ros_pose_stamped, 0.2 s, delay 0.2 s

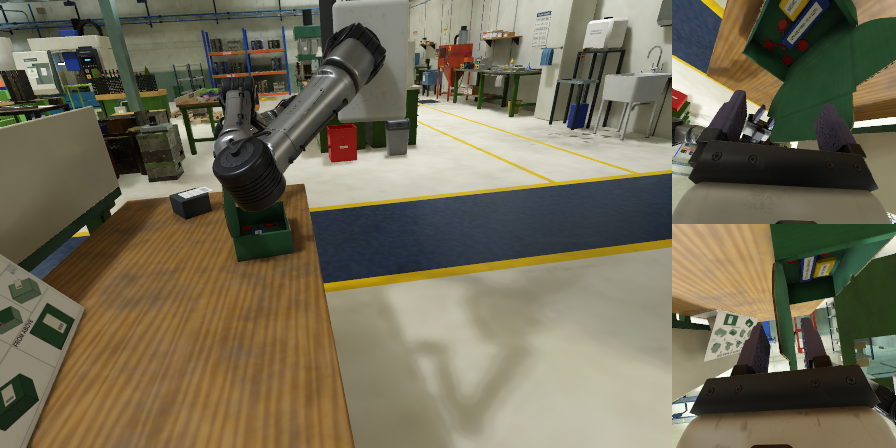R 473 -88 996, -17 71 -68, -97 -23 1, 41. L 340 132 1108, 12 -39 -92, 76 63 -17, 84. Base. Camera 77 1099 1332, 3 -90 -43, -100 -1 -6
right_pose: {position: {x: 0.4726, y: -0.0875, z: 0.9956}, orientation: {x: -0.718, y: 0.570, z: 0.316, w: 0.246}}
right_gripper: {position: 0.0405}
left_pose: {position: {x: 0.3399, y: 0.1325, z: 1.1081}, orientation: {x: 0.401, y: 0.893, z: -0.156, w: 0.135}}
left_gripper: {position: 0.0842}
base: {forward: 0.0000, left: 0.0000, turn_left: 0.000}

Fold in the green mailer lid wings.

right_pose: {position: {x: 0.4727, y: -0.0878, z: 0.9956}, orientation: {x: -0.718, y: 0.570, z: 0.316, w: 0.245}}
left_pose: {position: {x: 0.4087, y: 0.1187, z: 1.1401}, orientation: {x: 0.563, y: 0.783, z: -0.175, w: 0.200}}
base: {forward: 0.0001, left: 0.0000, turn_left: 0.000}
